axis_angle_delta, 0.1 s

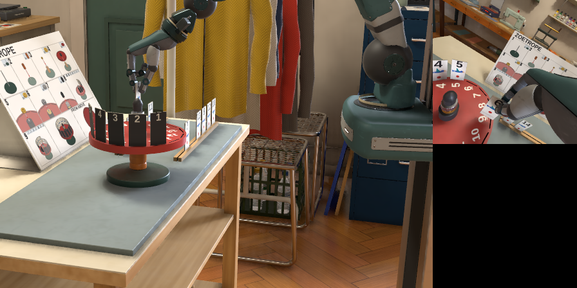R 628 92 197, 9 24 -97, 98 -19 4, 0, tips 15 41 125, 16 55 126, 6 44 69. Camera 363 1689 541, 5 -96 -28, -100 -6 2

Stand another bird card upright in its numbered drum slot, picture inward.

position: 4.5 3.8 -0.4; rotation: 0.51 -0.68 0.52 2.9; thumb: 0.0 0.4 -0.1; index: 0.0 -0.4 -0.1; middle: 0.0 0.0 0.0
